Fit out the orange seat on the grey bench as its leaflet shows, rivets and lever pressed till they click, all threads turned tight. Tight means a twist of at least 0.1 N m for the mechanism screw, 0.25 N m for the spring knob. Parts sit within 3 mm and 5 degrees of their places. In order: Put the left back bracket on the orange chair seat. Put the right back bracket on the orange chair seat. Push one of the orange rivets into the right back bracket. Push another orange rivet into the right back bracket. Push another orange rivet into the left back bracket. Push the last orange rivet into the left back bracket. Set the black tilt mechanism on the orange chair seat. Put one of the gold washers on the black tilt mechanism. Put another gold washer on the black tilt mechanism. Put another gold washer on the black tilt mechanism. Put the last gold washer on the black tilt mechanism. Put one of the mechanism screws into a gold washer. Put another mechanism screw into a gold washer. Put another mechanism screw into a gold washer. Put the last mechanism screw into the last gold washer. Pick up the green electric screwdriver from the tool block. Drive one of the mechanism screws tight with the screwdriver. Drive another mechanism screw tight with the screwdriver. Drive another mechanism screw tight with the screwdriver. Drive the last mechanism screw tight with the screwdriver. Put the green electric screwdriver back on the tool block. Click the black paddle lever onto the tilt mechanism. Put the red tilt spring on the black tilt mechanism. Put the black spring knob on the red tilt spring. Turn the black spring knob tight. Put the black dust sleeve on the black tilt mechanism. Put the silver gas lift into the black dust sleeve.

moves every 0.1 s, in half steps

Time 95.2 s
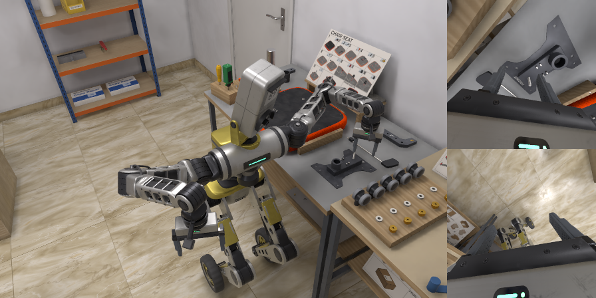C538 R464711409500600500400500491110e412682453 L628748551499600500409500541065e595708613

L572520569501466498500
L573522569500466500500
L573522571500466500500
L571522571501466498500
L571522571501464498500
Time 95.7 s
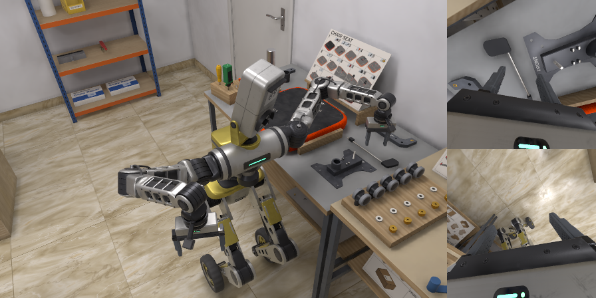C538 R464711409500600500400500491110e412682453 L648753571500600500400500510065e591704615

L572524569500464500500
L572524567500466500500e525512486
L572524567500466500500e530514482
L572522567500466500500e538516476
L572522567501466498500
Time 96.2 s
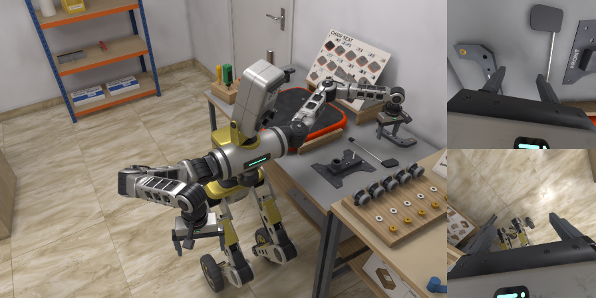C538 R464711409500600500400500491110e412682453 L667759590500600500403499477065e598706611

L572524567501466498500
L562522558502470501500
L548516541502478501500
L531510524501486498500
L514506508
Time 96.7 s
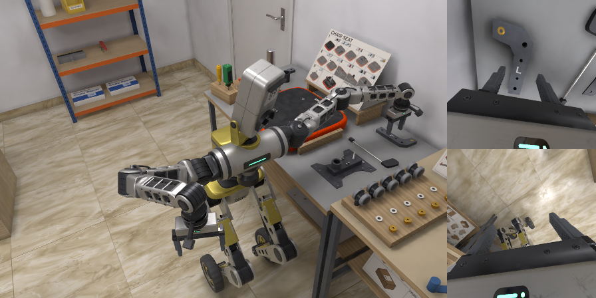C538 R464711409500600500400500491110e412682453 L682764605500600500411500454065e610711601

hold
hold
hold
hold
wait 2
L501522498499500502489
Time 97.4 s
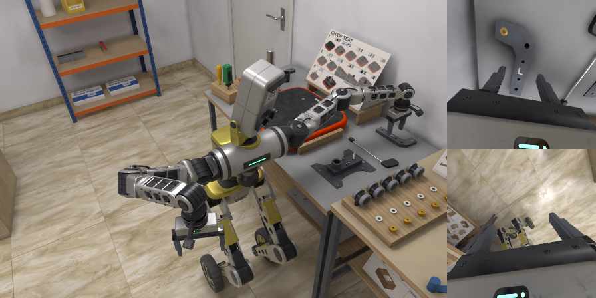C538 R464711409500600500400500491110e412682453 L682764605500600500411501454065e610711600

L501544498499500502478
L501554496
L501548498
L500528500
hold
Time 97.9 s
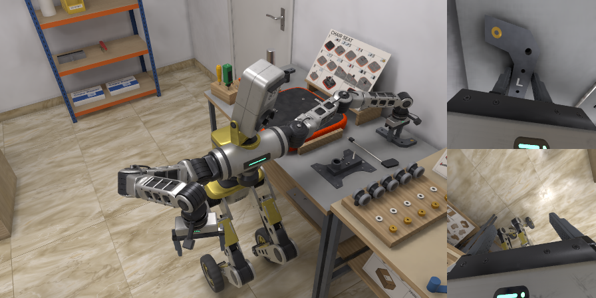C538 R464711409500600500400500491110e412682453 L682775604499600500411500454043e611714600

L500500500
hold
L500500500500500500460
L500500500500500500460
L500500500500500500460
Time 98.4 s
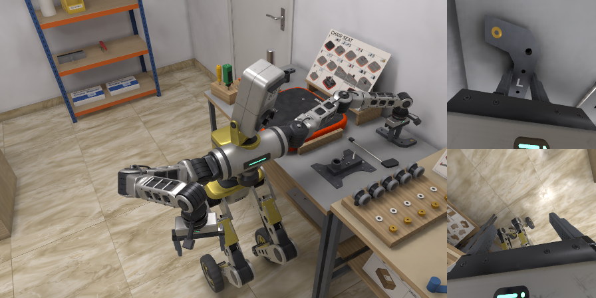C538 R464711409500600500400500491110e412682453 L682775604500600500411500453035e611714600

L500500500500500500490
L500500500500500500490
L500500500500500500490
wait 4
L498480499
L493460494500502500500
L474452476500522500500
L453458453500542500500
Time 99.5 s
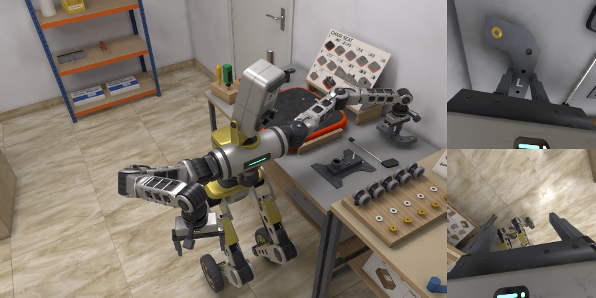C538 R464711409500600500400500491110e412682453 L679768600500600500407500464035e608711603

L438466440500554500500
L430472432498560501500
L429476429498562501500
L429476429499562502500
L428476431499562502500
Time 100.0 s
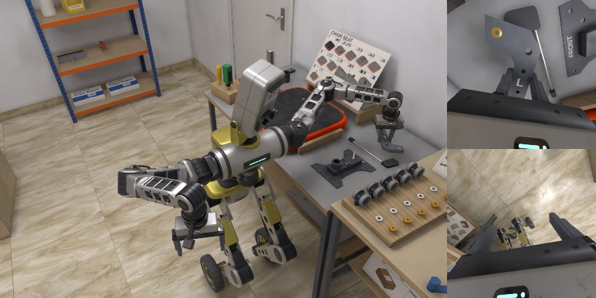C538 R464711409500600500400500491110e412682453 L660760582500600501402500520035e596706612

L429476429499562502500e477502516
L429476429498560501500
L429476429498560501500
L429476429499562502500
L429476429499562502500
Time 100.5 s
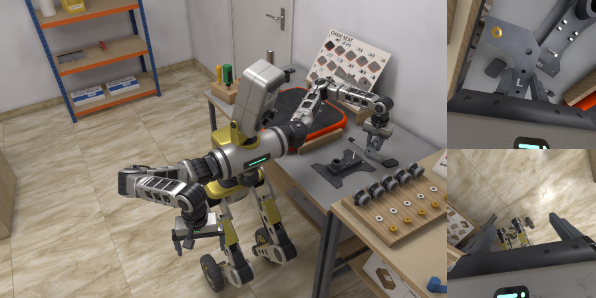C538 R464711409500600500400500491110e412682453 L641754563500600501429500570035e591705615

L429476429499562502500e512508495
L429476429499562502500e522514490
L429476429499562502500e530512484
L429476429499562502500e534500477
L429476429499562502500e541494468
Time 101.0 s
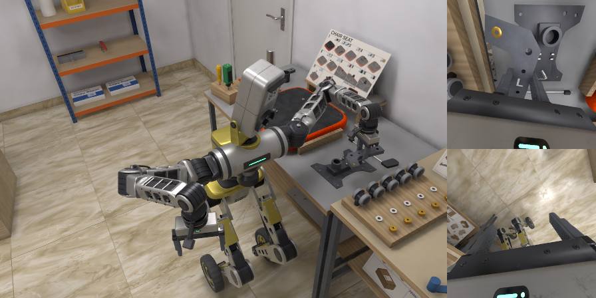C538 R464711409500600500400500491110e412682453 L621747544501600501480499598035e597707612

L429476429499562502500e557514456
L429476429499562502500e572532440
L430476427499562502500
L429476429499560502500
L434478433499558502500
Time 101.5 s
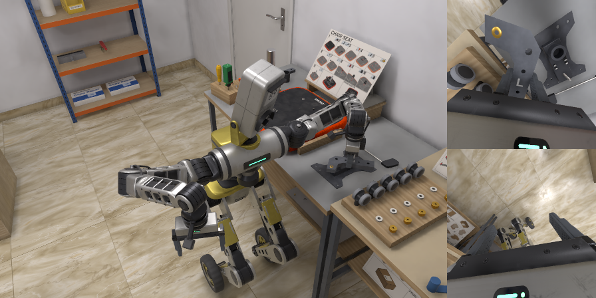C538 R464711409500600500400500491110e412682453 L602741525501600501537499593035e616714592

L453486453499542502500e547526410
Re500496500 L472492473499522502500e519500456
L482494484499514502500e507492477
L484492483500514500500e508492473
L486492483500514500500
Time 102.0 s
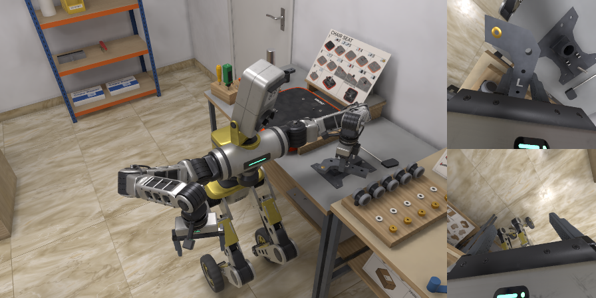C538 R464711409500600500400500491110e412682453 L595738518501600501556499583035e624716576

L486494485500512500500
L484494485500512500500
L484494485500514500500
L482492482499516502500
L465486465499532502500
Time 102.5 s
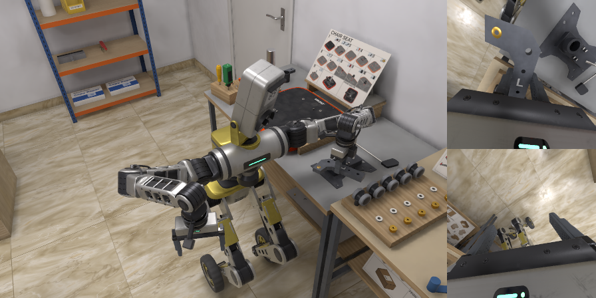C538 R464711409500600500400500491110e412682453 L590737513500600501568499574035e626714568

L442480441498550499500e509470398
L430478432500558500500e497448389
L428476431500560500500e487438400
L430476432499562502500e476434410
L430476432499562502500e466432417
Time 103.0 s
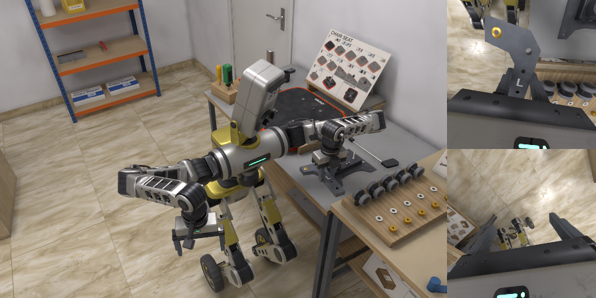C538 R464711409500600500400500491110e412682453 L571730495500600501597499526035e625701540

L430476432498560501500e460444417
L434476433498558501500e456452423
L445480444499548502500e460464438
L459486461499534502500e470482454
L479492479498518499500e483492474
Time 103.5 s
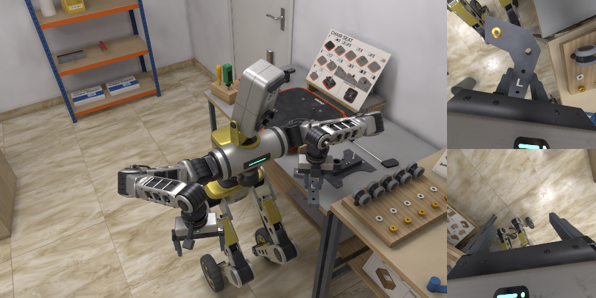C538 R464711409500600500400500491110e412682453 L557726480500600501598500483035e614689521

L494496492498506499500
hold
hold
hold
B493500500
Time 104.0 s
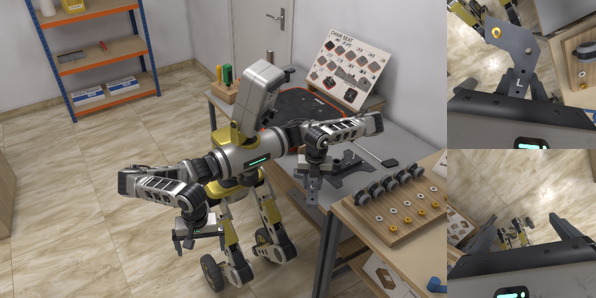C538 R464711409500600500400500491110e412682453 L557725480500600500598500482035e613689520

B480500500
L499498504500500500500 B465500500
B453500500
B446500500
B443500499
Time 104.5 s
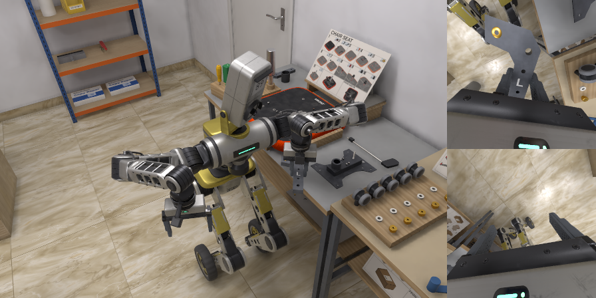C538 R455711427500600500400500491110e403682470 L547725498500600500598500482035e604689538

B444500499
B450500500
B460500500
B473500500
B488500500
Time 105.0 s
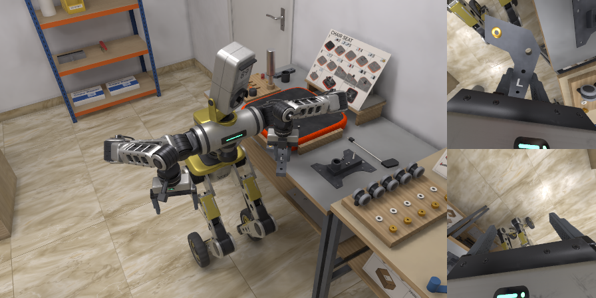C538 R443711450501600500400500491110e391682493 L535725520501600500598499481035e593689560

B494500504
B489500514
B477500526
R501498504 B465499538
R501498502 B455498548
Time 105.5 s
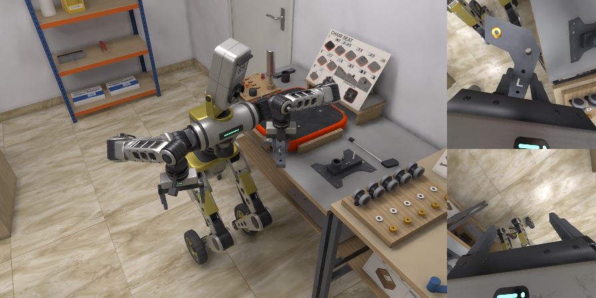C538 R449712457500600500402500482110e393682495 L535726536500600500600500491035e589689577

L499498502 B447497556
R500498500 B442497563
L499498502 B438496568
R502500501 B435496571
B434496572
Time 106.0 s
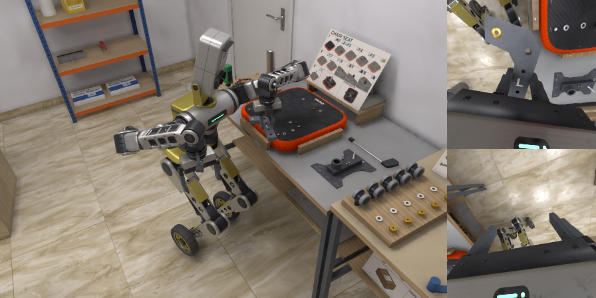C538 R462711481500600500409500458110e398681504 L525725579500600500599500516035e568689631

B435496571
L500500500 B438496567
B443496562
B449497556
R499502498 B457498547
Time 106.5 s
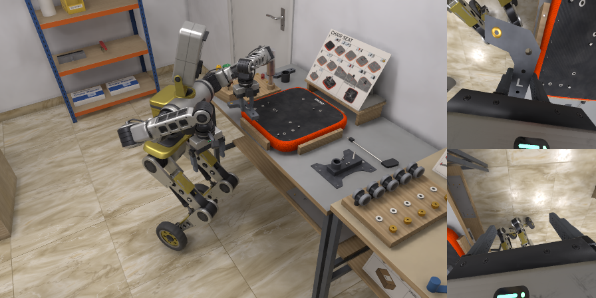C538 R467711506500600500422500437110e400681513 L505725617500600500592500539035e533689678

B467499537
B477499526
L501500496 B487500515
R499500498 B498500508
B509500514
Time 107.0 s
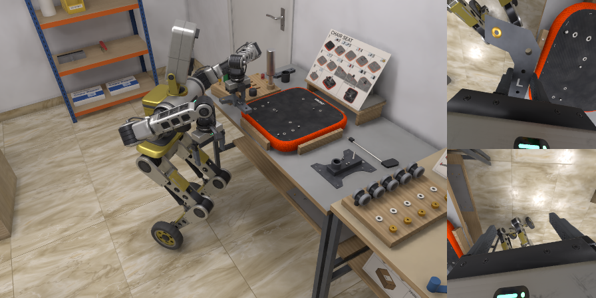C538 R469711513501600500427500431110e400682516 L498725626501600500589499546035e518689693

B520500529
R504502501 B530501546
R506502502 B537502558
L501500502 B541503565
B543503567
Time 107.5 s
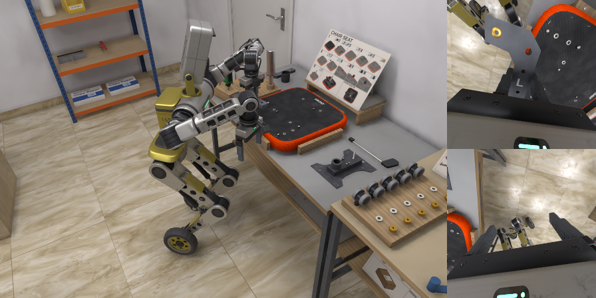C538 R511711520500600500442500418110e438681510 L516725637500600500578500563035e522689704

B541503565
B536502558
B529501547
B520501533
L501498498 B510501516
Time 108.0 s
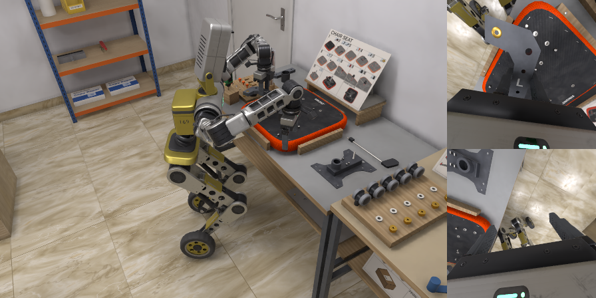C538 R546712533500600500458500409110e480681511 L530725649500600500565500576035e524689718

R494498498 L499498498
hold
hold
hold
hold
hold
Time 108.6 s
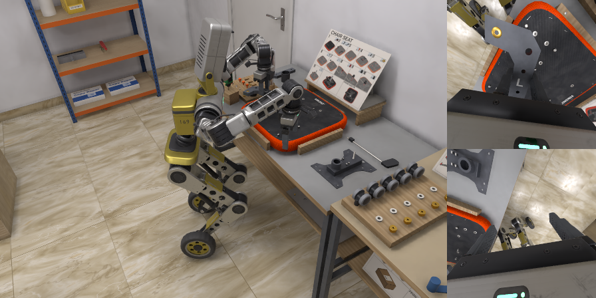C538 R545711533500600500458500409110e481682511 L530725649500600500565500576035e524689718

L498506506500514500500
L499512512500530500500
L499520518500546500500
L498524522500558500500e493518525
L497526526500564500500e485512529
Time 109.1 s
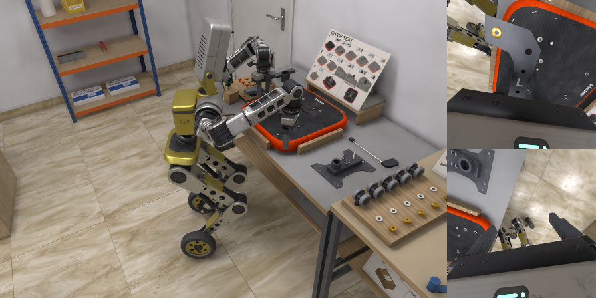C538 R545711533500600500458500409110e481682511 L530730653500600500589500545035e524693722

L495526526500564500500e490520528
L495528526500566500500e493528525
L497528526502566501500
L497528524502566501500
L497528524499566502500
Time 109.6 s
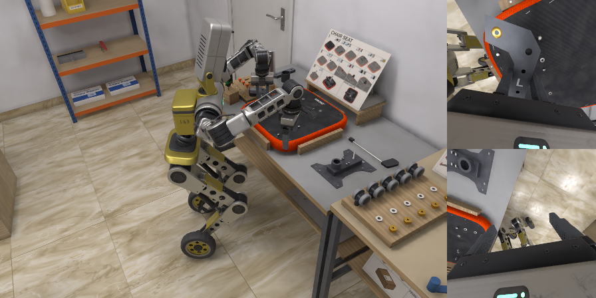C538 R545711533500600500458500409110e481682511 L529738660500600500599500483035e522701729

L497528526500566500500
L496528528500566500500
L497528526500566500500
L495528526502566501500e483522522
L495528524502566501500e480518525
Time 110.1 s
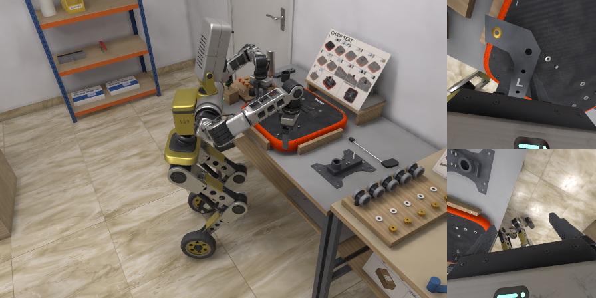C538 R545711533500600500458500409110e481682511 L527746667500600500570500428035e518709736

L498528522500562500500
L497532518499544502500
R500496508 L500500506500496500500
L502480494501482498500
hold
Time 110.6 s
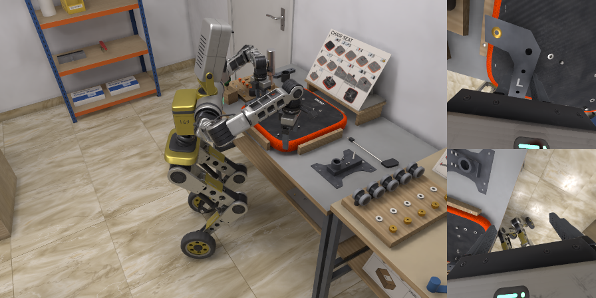C538 R545711533500600500458500409110e481682511 L527748669500600501557500418035e516712738

hold
R500498500 L500500500
hold
R500498500
R499494502e501492498 Le497492503
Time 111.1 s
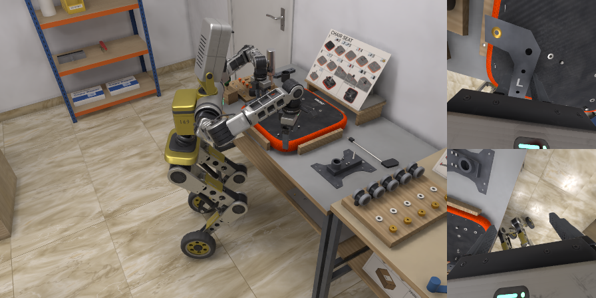C538 R545711533500600500458500409110e481682511 L527748669500600500557500418035e516712738

R500488500e499484498 L500500500e496490505
R500482500e498480499 L500502500e496490505
R500478500e500478500 Le497488503
R500472500e500472500 Le497484503
R500468500e500466500 Le496482505
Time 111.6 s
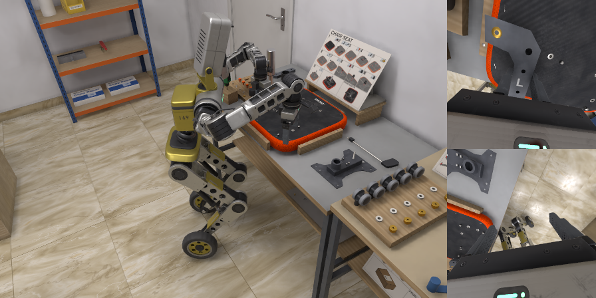C538 R545704533500600500458500409110e481676511 L527748669500600500557500418035e515708738

R500464500e500464500 Le496482505
R500462500e500462500 Le496480505
R500460500e500460500 Le496480505
R500458500e500460500 Le497480503
R500458500e500460500 Le497476503
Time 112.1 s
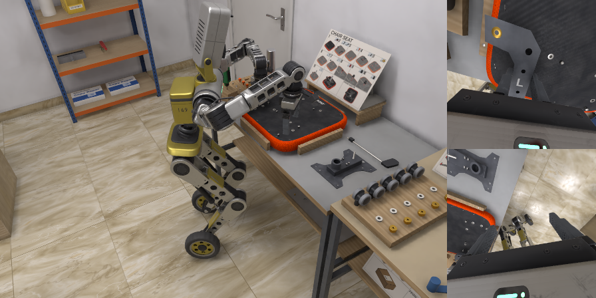C538 R545693533500600500458500409110e481665511 L527749669500600500557500418035e515703739

R500460500e500460500 Le495478503
R500462500e500460500 Le495478503
R500464500e499462498 Le497478503
R500466500e499464498 L499498502e495478503
R500472500e498470499 Le495480503
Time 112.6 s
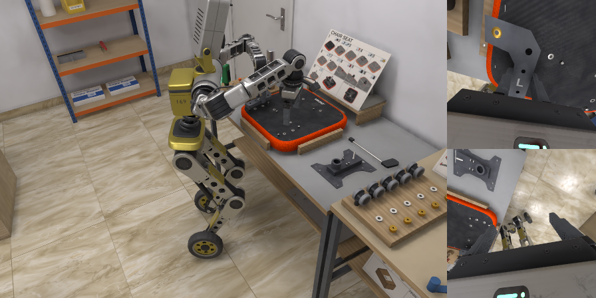C538 R545683533500600500458500409110e481654510 L527748669500600500557500418035e514696740

R500476500e500476500 L500498500e498484501
R500480500e500480500 Le498488499
R500486500e500486500
R500492500e500492500
hold
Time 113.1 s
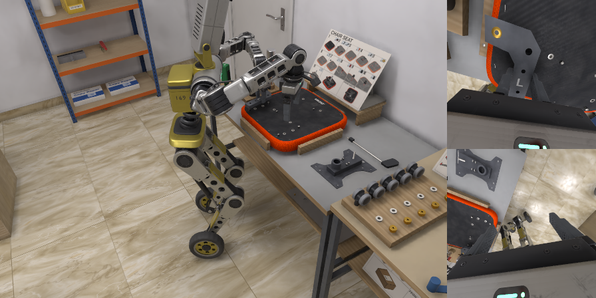C538 R545679533500600500458500409110e481649510 L527748669500600500557500418035e514694740

hold
hold
L499502504500512500500
L498508508498520499500
L497516510498516501500
L498522506499510502500
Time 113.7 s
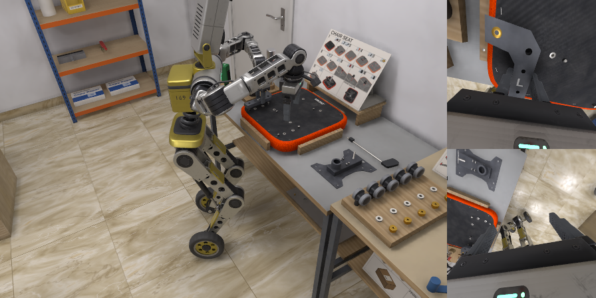C538 R545679533500600500458500409110e481649510 L527750670500600499548499412035e512694741

L499516502
hold
L502498501501500498500
hold
hold
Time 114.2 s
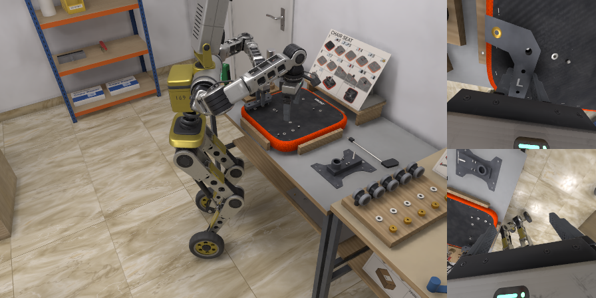C538 R545679533500600500458500409110e481649510 L527753671500600500546500411035e511695741

hold
hold
L500508500
L499516502499502502500
L499516502
L502514501
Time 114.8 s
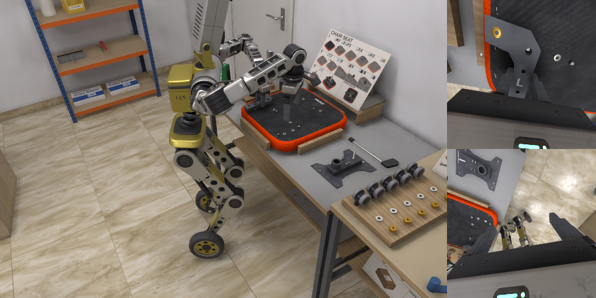C538 R545679533500600500458500409110e481649510 L527756671499600499546500411035e511696741

L502514501
L500512500
L498506499
L498502499
hold
L500500500
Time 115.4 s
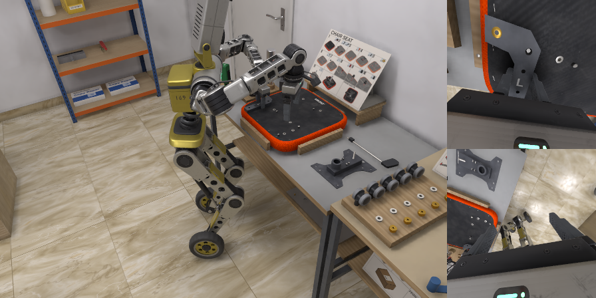C538 R545679533500600500458500409110e481649510 L527758671499600499546500411035e511697741

L500500500500500500517
hold
hold
hold
L500496500
L499480502
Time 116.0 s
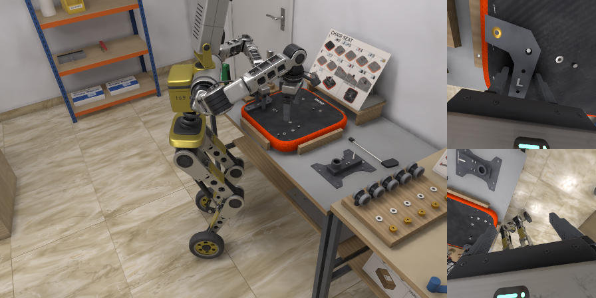C538 R545679533500600500458500409110e481649510 L527758671499600499546500411052e511697741

L499462510500496500500
L495462540499478502500
L491470572499460504500
L488478590497452503500
L487484594497448503503
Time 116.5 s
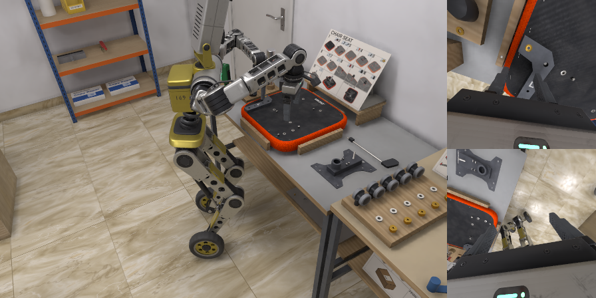C538 R545679533500600500458500409110e481649510 L525749685498600498567500426052e495692751

L486488596497446503500
L488490599497446503500
L488488597498448501500
L488488597498448501500
L488488597498448501500e411488499
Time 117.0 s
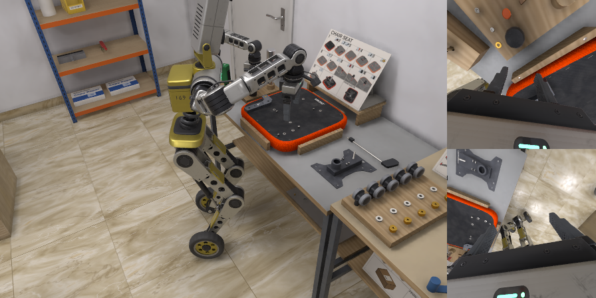C538 R545679533500600500458500409110e481649510 L522746711498600493595499468055e464685757

L490488597498448501500e421494493
L490488597498446501500e432492490
L490488599498446501503e443496489
L492488598496448501500e457496490
L497490597496448501500e473494492
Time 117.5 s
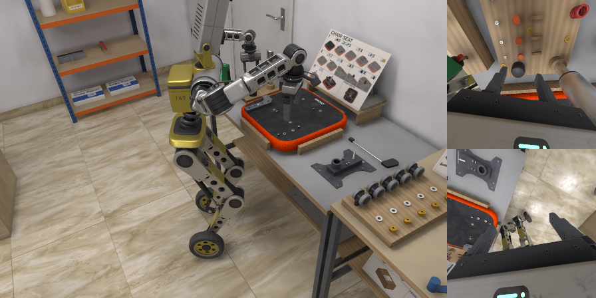C538 R545679533500600500458500409110e481649511 L519742738502599489598500518058e447683755

L509492598498446499500e490498497
L519496597498446499500e508502502
L528498596499446498500e519504506
L535500594499448498503
L537500594499448498500
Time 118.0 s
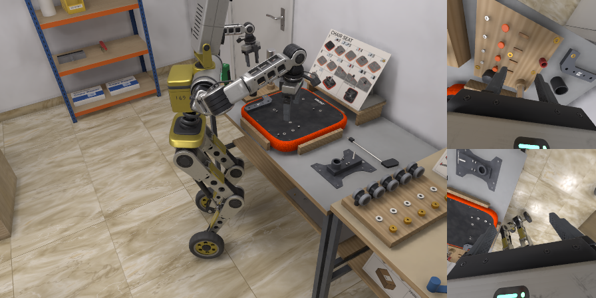C538 R545679533500600500458500409110e481649510 L524741765509599489577501564061e449684755

L537502594499446498500
L539502595499446498500
L542504591499446496500
L554514578501444496500
L566528559501440496500
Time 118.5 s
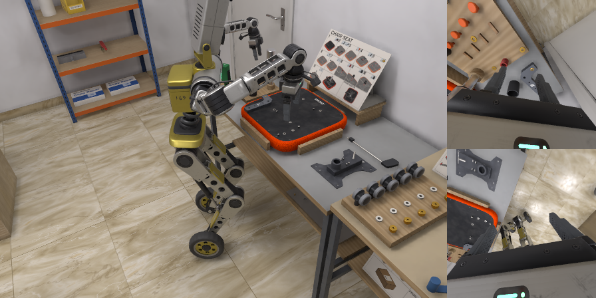C538 R545679533500600500458500409110e481649510 L535742790516598493534501594061e464685757

L578544527501440496500
L582556503501444496503
L584560491504446495500
L583562487504446495500
L583560487501448496500
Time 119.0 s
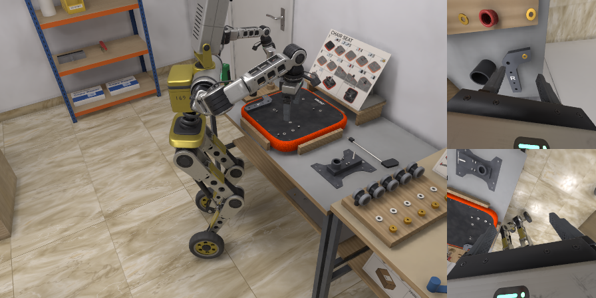C538 R545679533500600500458500409110e481649510 L557757793521598504480500598064e483690755

L579556488501450496500
L562546489503460497500
L544534492503472497500e550512477
L524518497502486499500
hold
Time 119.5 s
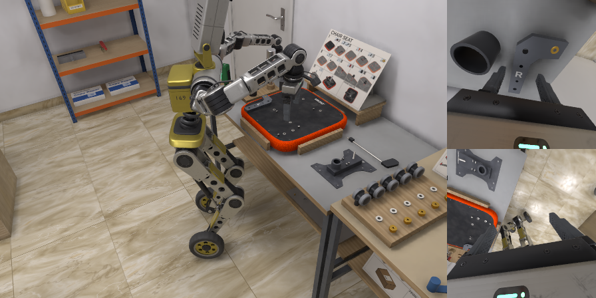C538 R545679533500600500458500409110e481649510 L571768791521597512450500587064e499696749

hold
hold
hold
hold
hold
L504516499500500500490
